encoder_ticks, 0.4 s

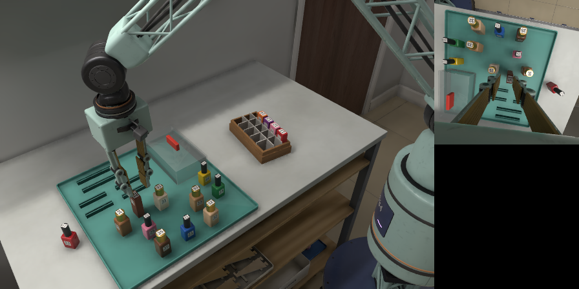R joints -12 39 91 -1 51 -125, 840 172 121, -2 -2 -100, 67 74 -2, 38. Torso joints 23. Base. Camera 528 831 827, 11 -76 -64, -99 -13 -2
1909,2494,3080,2037,2631,629,38,23,0,0,2048

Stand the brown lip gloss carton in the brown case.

1907,2497,3081,2046,2613,625,39,23,0,0,2048
